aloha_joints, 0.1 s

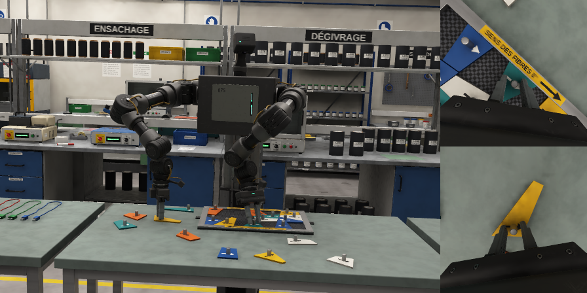R joints 81 27 -125 101 -53 -15 -143, 446 -225 21, 0 0 -100, 82 57 0, 28. L joints 81 -2 -135 109 -73 -33 70, 411 163 30, 31 27 -91, 67 -74 0, 29. Torso joints 893. Base. Camera 2239 487 581, -96 -25 -14, -26 97 4
[1.418, -0.030, -2.365, 1.908, -1.279, -0.574, 1.219, 0.26, 1.420, 0.469, -2.184, 1.771, -0.919, -0.264, -2.496, 0.26, 0.893, 0.000, 0.000, 0.000]

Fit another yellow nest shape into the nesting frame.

[1.419, -0.029, -2.365, 1.908, -1.279, -0.575, 1.218, 0.26, 1.420, 0.468, -2.184, 1.771, -0.920, -0.263, -2.495, 0.00, 0.893, 0.000, 0.000, 0.000]
